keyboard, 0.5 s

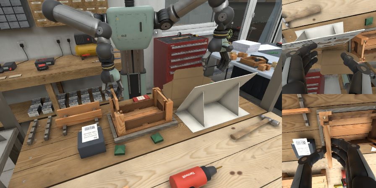R -156 419 702, 5 100 1, 94 -5 35, 6, tips 0 -13 144, 23 11 145, 0 11 146, -23 11 145. L 354 308 755, 0 100 0, -99 0 -10, 64, tips 0 42 145, 23 -40 147, 0 -40 147, -23 -40 147. Base. Camera 1498, -2 51 86, 100 4 0

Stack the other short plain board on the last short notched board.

R> a1 f6 l1 x6
